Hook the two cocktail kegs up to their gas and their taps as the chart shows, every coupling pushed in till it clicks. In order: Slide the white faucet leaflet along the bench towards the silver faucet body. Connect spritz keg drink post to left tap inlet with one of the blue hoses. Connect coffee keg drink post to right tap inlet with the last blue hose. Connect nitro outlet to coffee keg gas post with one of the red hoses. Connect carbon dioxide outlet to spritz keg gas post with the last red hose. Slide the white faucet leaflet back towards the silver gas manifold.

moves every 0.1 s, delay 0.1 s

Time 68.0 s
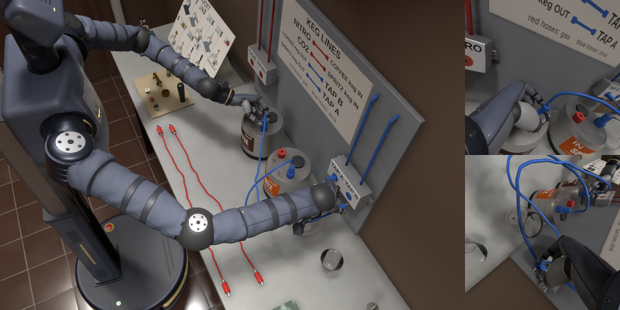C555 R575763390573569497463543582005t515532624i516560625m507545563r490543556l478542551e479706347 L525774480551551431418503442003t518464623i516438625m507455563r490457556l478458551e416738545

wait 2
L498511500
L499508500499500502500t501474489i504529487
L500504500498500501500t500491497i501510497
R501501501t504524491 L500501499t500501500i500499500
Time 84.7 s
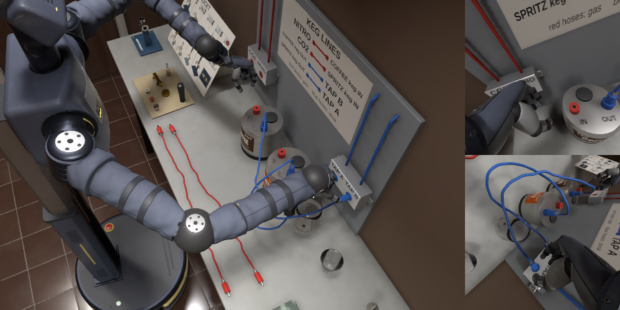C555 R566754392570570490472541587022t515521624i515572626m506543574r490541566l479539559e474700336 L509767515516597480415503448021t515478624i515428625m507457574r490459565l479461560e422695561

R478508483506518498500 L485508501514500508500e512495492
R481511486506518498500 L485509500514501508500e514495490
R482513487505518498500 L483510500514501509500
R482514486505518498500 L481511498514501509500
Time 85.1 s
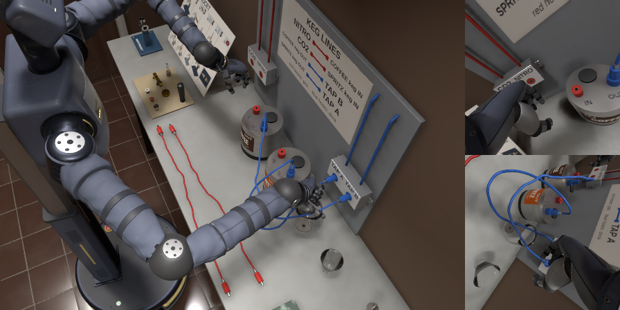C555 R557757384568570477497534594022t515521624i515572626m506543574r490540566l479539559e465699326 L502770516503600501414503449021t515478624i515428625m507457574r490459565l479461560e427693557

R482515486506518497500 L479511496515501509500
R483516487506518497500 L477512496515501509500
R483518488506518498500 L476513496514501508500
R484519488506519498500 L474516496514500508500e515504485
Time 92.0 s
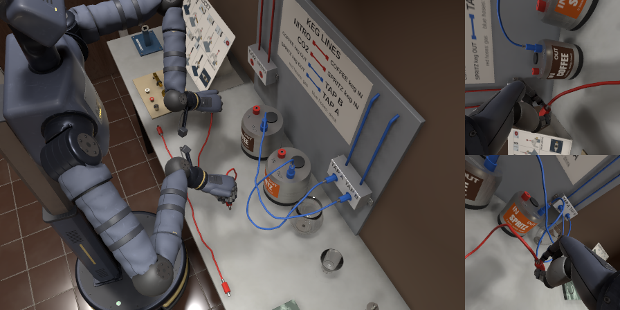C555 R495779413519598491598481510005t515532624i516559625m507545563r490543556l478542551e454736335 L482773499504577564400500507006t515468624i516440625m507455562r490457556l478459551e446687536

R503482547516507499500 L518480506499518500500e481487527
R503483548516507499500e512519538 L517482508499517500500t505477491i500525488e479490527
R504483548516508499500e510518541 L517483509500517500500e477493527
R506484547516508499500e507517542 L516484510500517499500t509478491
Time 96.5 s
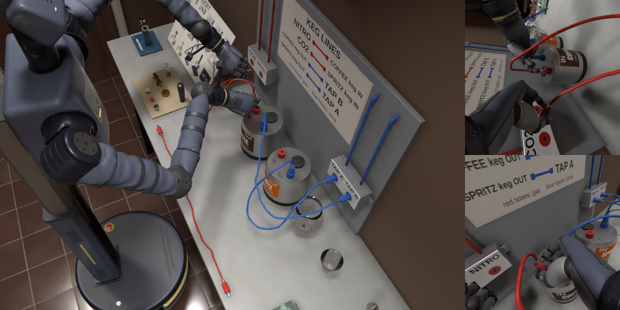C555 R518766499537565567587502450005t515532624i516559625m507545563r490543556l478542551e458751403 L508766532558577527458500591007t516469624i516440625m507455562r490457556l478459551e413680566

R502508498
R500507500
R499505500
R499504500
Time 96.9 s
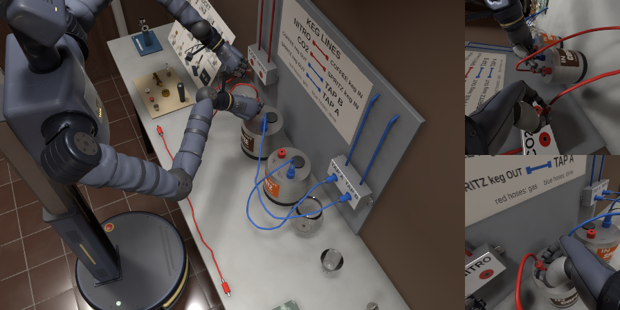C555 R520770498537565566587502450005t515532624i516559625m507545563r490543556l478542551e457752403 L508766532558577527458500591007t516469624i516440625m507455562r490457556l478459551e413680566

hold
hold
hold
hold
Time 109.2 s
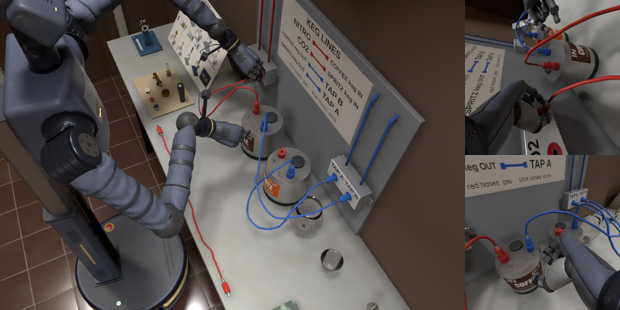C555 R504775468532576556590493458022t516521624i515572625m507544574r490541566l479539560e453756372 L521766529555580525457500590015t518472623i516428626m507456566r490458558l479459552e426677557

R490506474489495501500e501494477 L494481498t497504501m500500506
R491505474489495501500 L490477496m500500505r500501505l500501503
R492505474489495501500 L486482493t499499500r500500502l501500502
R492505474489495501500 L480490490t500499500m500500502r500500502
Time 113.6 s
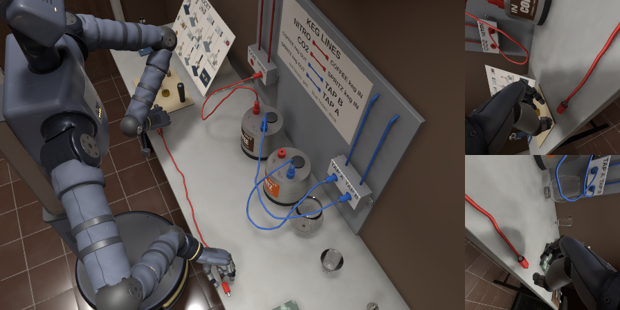C555 R492807351525576440592500539017t515525624i515569625m507544574r490541566l479539560e440715313 L426807504475577559408500461016t515475624i516431625m507456574r490460566l479461559e439728529

R501521500t501513498i502487497m500500497r500500497l500500497 L500521500t500501500i499500500m499500500r499500500
R501518501t500500501i500499500m499500500r500499500l500499500 L500518500r500500501e498508494
R500514500t500495501i499506501l500500501 L499514500m500500501r500500501e499506494
R500510500t499492502m500500502r500500502 L500509500
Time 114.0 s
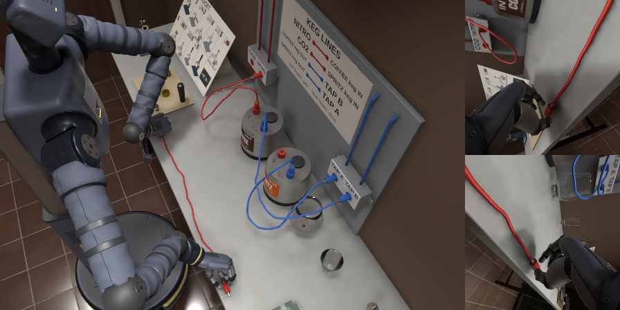C555 R492816351525576440592500539008t516530623i516563624m506544573r490540565l479539558e441721316 L426816504475577559408500461016t515475624i515432625m506456574r490460566l479461559e438732526

Ri499504501 L500504500
R500501500
hold
Rt500507500i500495500 Lt500496500i500503500
hold
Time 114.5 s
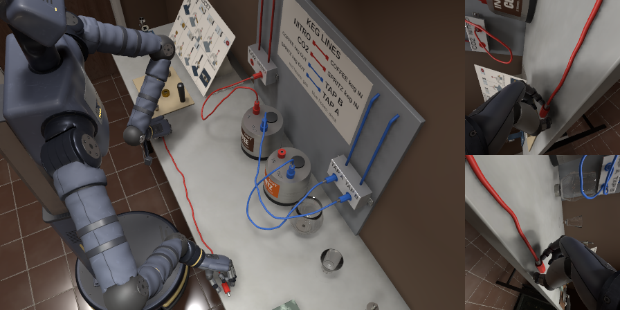C555 R492818351525576440592500539017t515524625i515569626m506544574r490540566l478539559e441722316 L426817504475577559408500461016t515475624i515431625m506456575r490460566l479461559e438732526

Rt500507500i500494500 Li500503500
Rt500506500i500495500 Lt500497500i500503500
Rt501505500i501494500 Lt500497500i500503500
Rt501502499i500498499 Lt500497500i500503500
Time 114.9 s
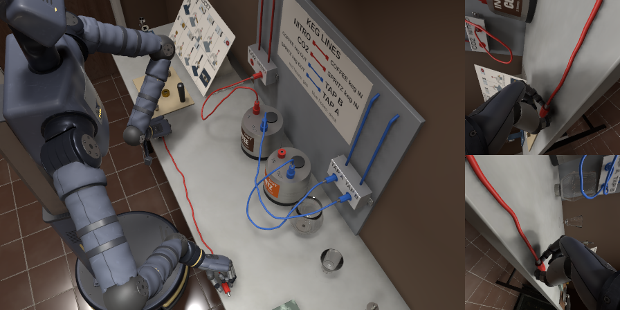C555 R492817351525576440592500539007t514532625i515563626m506544574r490540566l478539559e441722316 L426817504475577559408500461010t515471624i515435625m506456575r490460566l479461559e438732526

Rt502511496i502489496m500500499r500500499l501500499 Lt500497500i500504500
Rt502520492i503480492m500500497r500500497l501500497 Lt500497500
Rt502519493i503482493 Lt500501500i500501500
Rt501511497i502489497m500500497r500500497l501500497 Lt501491497i502509497m500500498r500500498l500500499
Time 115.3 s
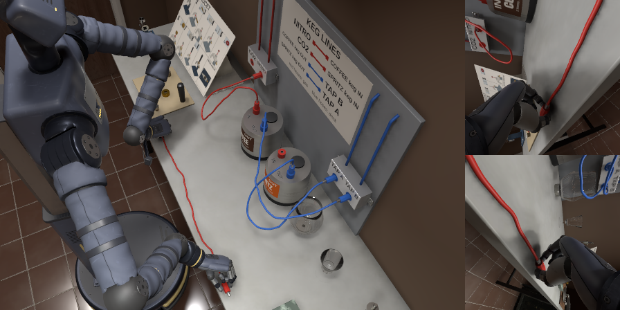C555 R492818351525576440592500539004t515534624i515562625m507544572r490540564l479539558e441722316 L426817504475577559408500461007t515469624i515437625m506456575r490460566l479461559e438732526

Rm500500497r500500497l501500498 Lt502482493i503518493m500500497r500500497l501500497
Rm500500497l500500498 Lt503476491i504523491m500500497r500500497
Rm500500497r500500497l500500498 Li504522491m500500497r500500497l501499497
Lm500500497r500500497
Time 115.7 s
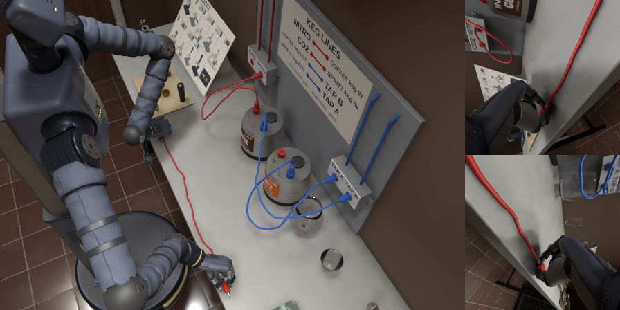C555 R492817351525576440592500539005t515533624i516562625m507544569r490540561l479540555e441722316 L426817504475577559408500461004t515467623i516439625m507456572r490460563l479461557e438732526

Rm500500497r500501497l500501498 Lm500500497r500500497l501499498
L500502499m500500497r500500497l500500498
Rm500500497r500501498l500501498
R500497504 L503499498m500500497r500499497l500500498
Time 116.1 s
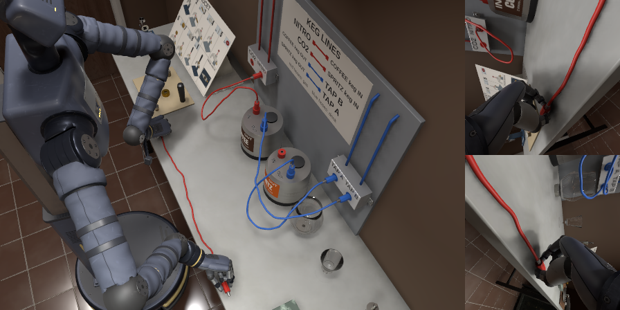C555 R492817351525576441592500539005t515533624i516562625m507544566r490541558l479540553e441722316 L426817504475577559408500460004t515467624i519439625m507456568r490460560l479460554e438732526

R500491511m500501498r500501499l500501499 L510494497
R502480519502501499500e506495501 L520484496t504477491m500500497l500499498
R504467526504503499500 L529472494r500499499
R507458528507505498500m500500499r499501499 L534465493500502501500e517468502
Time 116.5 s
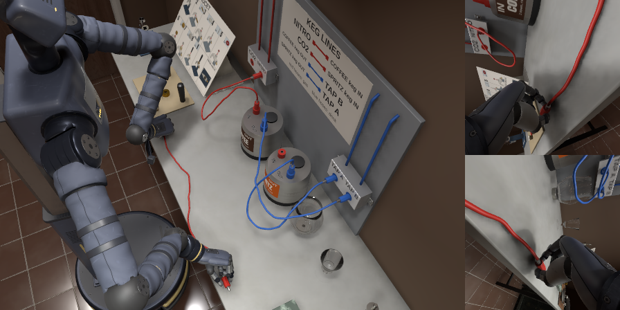C555 R493811357525577442593498538006t515533624i516562625m507545563r490542557l478541551e443720316 L432812503475577559408500461004t514466623i520439625m507456564r490459557l479460552e441726527

R509454526510507497500 L535462494501505503500t506478491i500522490m500499499r499499499l500499499e517465501
R511452522511508496500t502514495i502486495r500501499 L534461494502507503500e515464501
R513451520512509496500t502517494i502484494 L533460495502508503500e513461501
R515451518513510495500t502514496i502486496 L531459496502509504500r500498499e511459501
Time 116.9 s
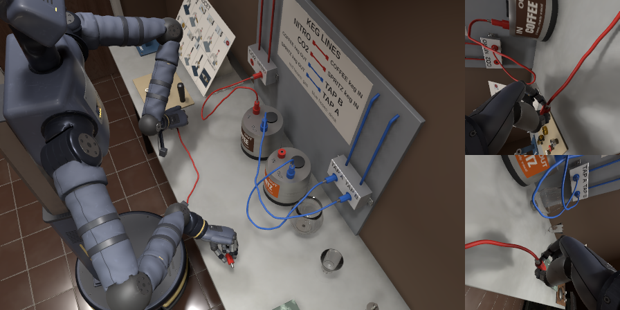C555 R497791368523584452596489527005t514533624i516561625m507545563r490542556l478542551e444714315 L448795500477575562405497468004t516466623i519439625m507455563r490458556l478458551e448710528

R516451517513510495500t502511497i502489497 L530458497502509505500
R516451517514510495500 L529458498502510505500
R517451516514510495500 L528457499503512505500
R517452515514510495500e505496501 L527456500503513505500e499456506
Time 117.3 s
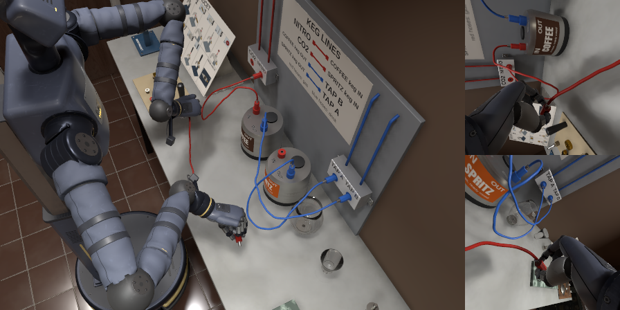C555 R504770377523591467597479509005t514533624i516562626m507545563r490543556l478542551e447710315 L461777499481572567402491482004t517466623i519439625m507455563r490457556l478458550e450692530

R518454515514510495500e511494504 L526455502503513506500e495454507
R518457515515510495500 L525456503503514507500e491456508
R518458515515510495500 L524456504503515507500
R517460515514511495500 L522457505503516507500t505478491
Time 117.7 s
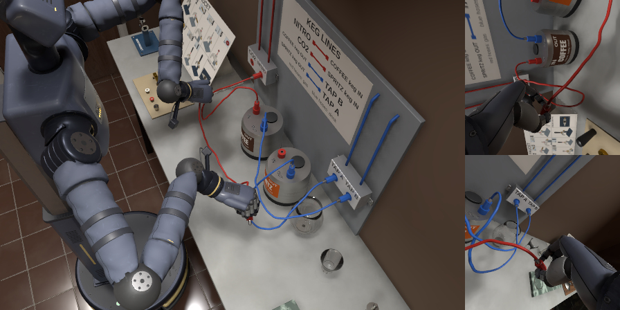C555 R511750384526595484595472488005t515533624i516562626m507545563r490543556l478542551e452708317 L473757501489567574402482502004t517466623i519439625m507455563r490457556l478458550e446673534

R517463516514511495500 L520459507504516507500
R517467517515511495500 L519462508504516507500
R517470517515510495500 L518464509503516507500e478471514
R517473519514510494500 L517467510503516507500
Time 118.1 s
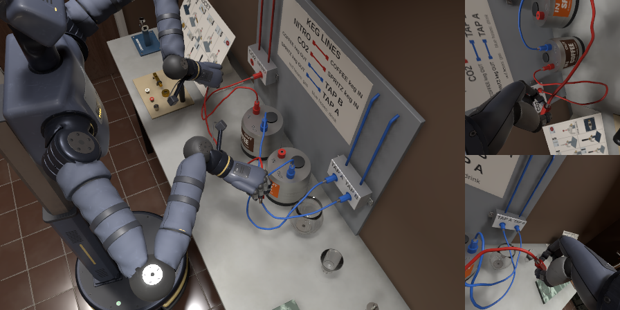C555 R519735392531595501590471466005t515533624i516562626m507545563r490543556l478542551e459711324 L482740504501562578408470524005t520467623i519439625m507455563r490457556l478458550e437659540

R517476520514511494500 L515470512504516507500
R516480522515511495500 L514474513504516507500
R515485524515510495500 L514477515503516507500
R514490526514510494500e518509527 L513482517503516508500
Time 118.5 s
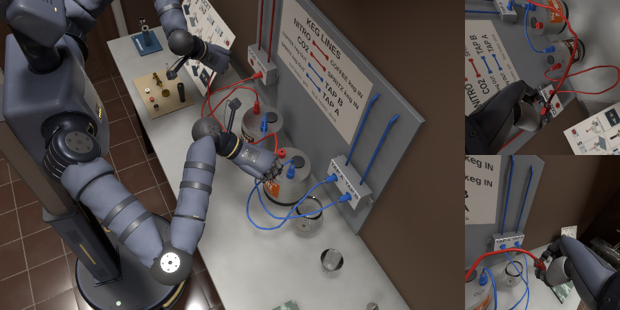C555 R526725401540590516581474447005t514533624i516562626m507545563r490543556l478542551e468715335 L489727509514559580420459544005t520467623i519439625m507455563r490457556l478458550e428653546

R514495529514511494500e518510530 L511486518504516508500
R513503532515511495500 L511491520504516507500
R512512536515510495500 L511498523503516507500
R510520540514510495500 L510509527503516507500
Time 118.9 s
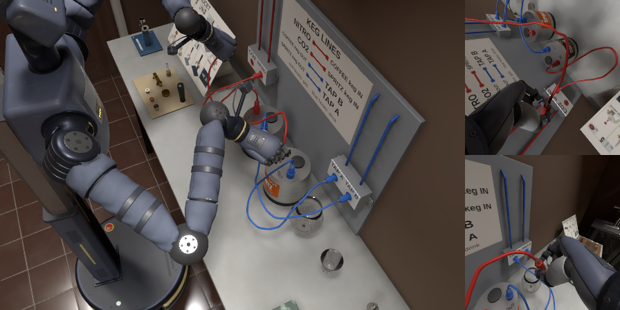C555 R533724415550582528569483430005t514533624i516562626m507545563r490543556l478542551e474722349 L495722517526557578438448558005t520467623i519439625m507455563r490457556l478458550e420653553

R508527542513510495500 L510520531503516507500t501478491
R505534542511508496500t503512497i501489496e501523537 L509530533503514506500
R503537540509506496500e498521533 L507538531502509504500e495529516
R501539537508506497500t503513496i501488496e495522532 L505543527501505502500e498532513
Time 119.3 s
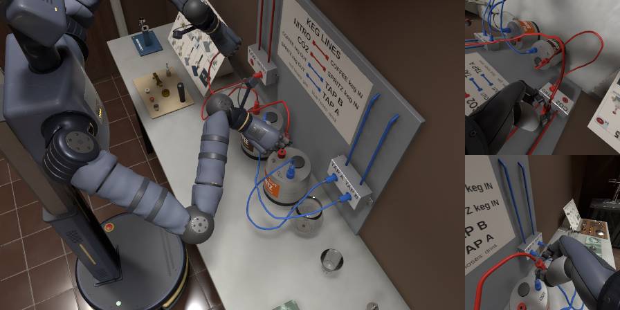C555 R536736434559573535558493419005t514533624i516561625m507545563r490543556l478542551e475732366 L499732531537557574457440568005t520467623i519439625m507455563r490457556l478458550e416663560

R500541535507505498500t504516495i502486495e492522531 L505545524e499534511
R499541534506504498500t503513496i501488496e491520529 L504546522e500535509
R497542532505503498500t503516495i502486495e490518528 L503547521
R497537527504502498500t503518494i503483494e490515524 L502540517
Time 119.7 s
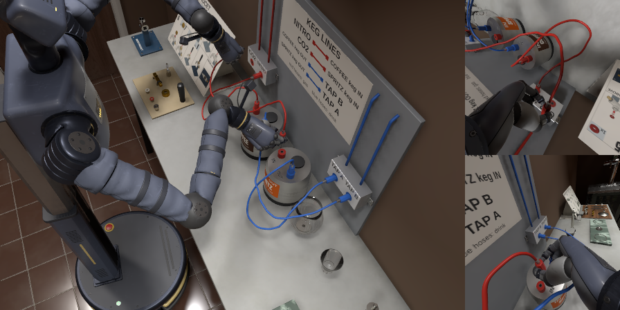C555 R536754449564567538552499414005t515533624i515561625m507545563r490543556l478542551e471741379 L501752541538557573459440568005t520467623i519439625m507455563r490457556l478458550e416677564

R498526519t502521492i503480492e493509518 L501528512
R498515510501501500500t502519494i503482494e496505511 L500516506
R499506503t502512497i502489497l500500499 L500506501
Lt500478492
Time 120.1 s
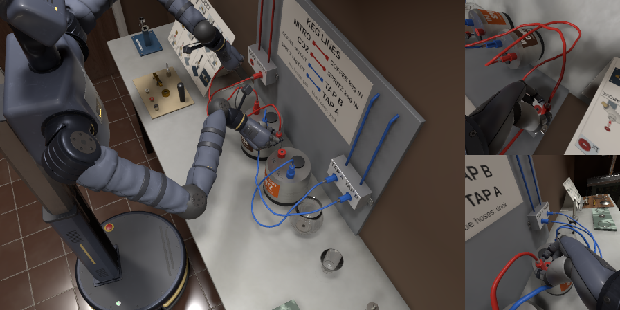C555 R535764456565566538550501413005t514534624i515561625m507545563r490543556l478542551e469744385 L502763546538557573459440568005t520467623i519439625m507455563r490457556l478458550e417681564

R500499500t502512496i502488496
hold
hold
L499500500501500501500
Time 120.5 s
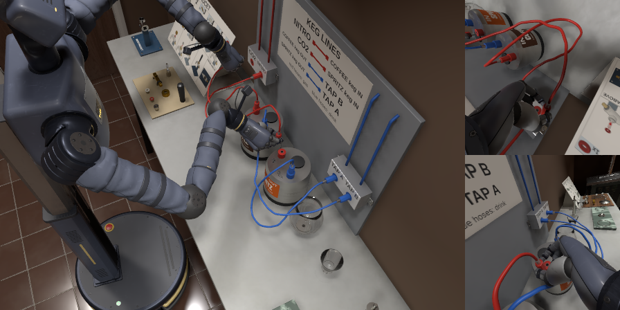C555 R535764456565566538550501413005t514533624i516561625m507545563r490543556l478542550e469744384 L502763546538557573459440568005t519467624i519439625m507455563r490457556l478458550e417681564

R500499501
L500500500500500500500
hold
hold
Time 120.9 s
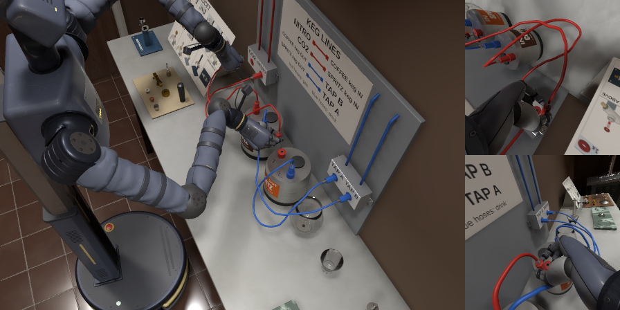C555 R535764457565566538550501413005t514533624i516561625m507545563r490543556l478542550e469744385 L501763546538556573459439568005t519467624i519439625m507455563r490457556l478458550e417681564

hold
hold
hold
hold
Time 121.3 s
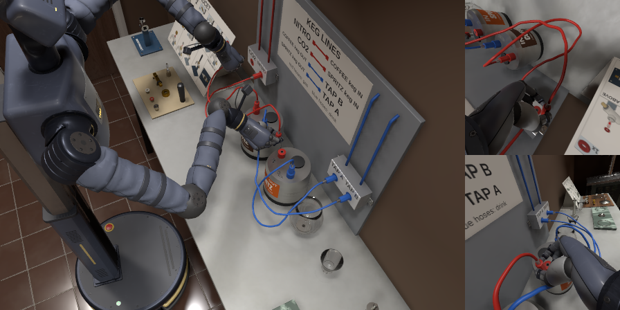C555 R535764457565566538550501413005t514533624i516561625m507545563r490543556l478542550e469744385 L501763546538557573459439568005t519467624i519439625m507455563r490457556l478458550e417681564

hold
hold
hold
R502501496502500499500
R504502491503500499500
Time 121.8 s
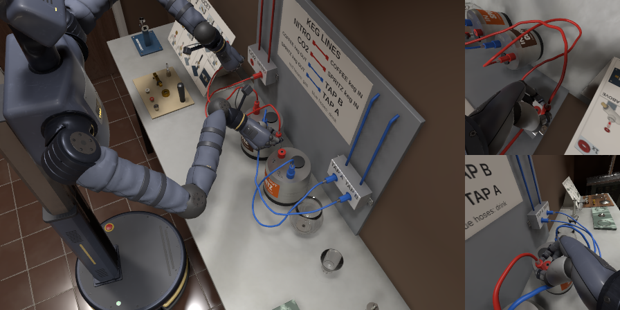C555 R536764456565565539550502414005t514533624i516561625m507545563r490543556l478542550e469744384 L501763546538557573459439568005t519467624i519439625m507455563r490457556l478458550e417681564

R507505485505500499500 L500499499
R508508483506500499500
R506509487504500499500
R503509494502500499500
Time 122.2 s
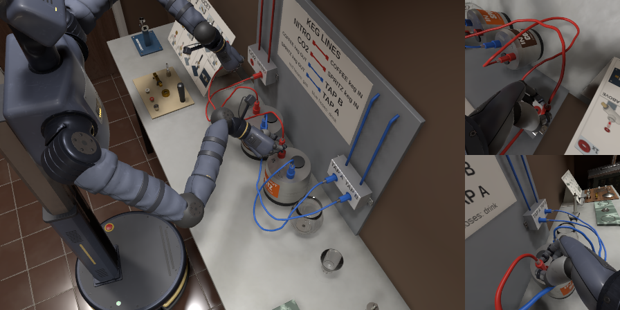C555 R539767450566561544550507414005t514533624i516561625m507545563r490543556l478542550e467745377 L502763546538557573459439568005t519467624i519439625m507455563r490457556l478458550e417681564

R500508499
R500506501
R500505500e501499500
hold
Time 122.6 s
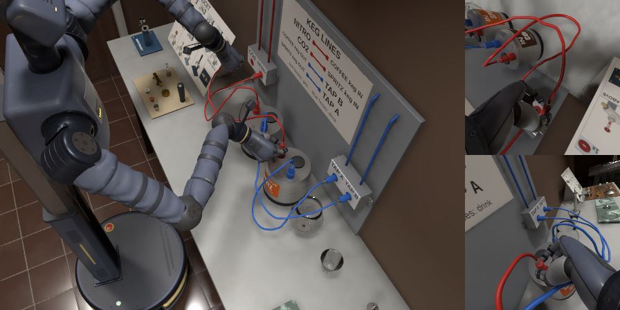C555 R539770450567560544550507414005t514533624i516561625m507545563r490543556l478542550e466746377 L501763546538557573459439568005t519467624i519439625m507455563r490457556l478458550e417681564

R499502499
Rt502516495i502485495
Rt503518494i503483494
Rt503521493i503481493
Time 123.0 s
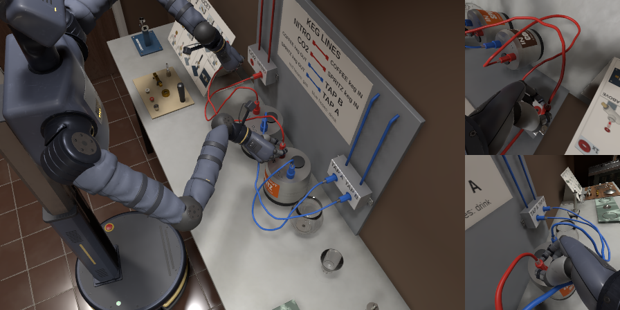C555 R539770450567560544550507414005t514533624i516561625m507545563r490543556l478542550e466746377 L501763546538556573459439568005t519467624i519439625m507455563r490457556l478458550e417681564

Rt503523492i503478492
Rt503525490i503476490
Rt505533485i506469485l501500501
Rt506538481i506464480
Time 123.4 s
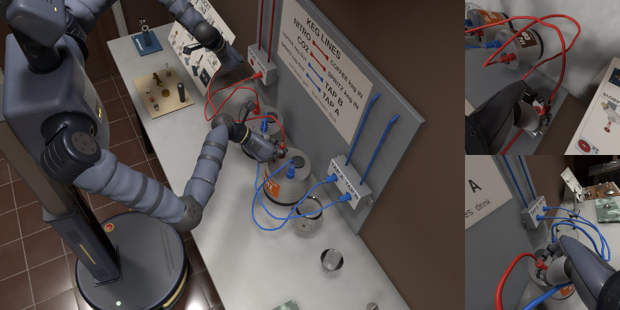C555 R538770451566561544551508414004t514534624i522560626m507545563r490543556l478542550e466746377 L501763546538557573459439568005t519467624i519439625m507455563r490457556l478458550e417681564

R502500499i501465480
R502504499498501501500t508540479i506462478
R501507500497500501500
R500509500496500501500t508541478
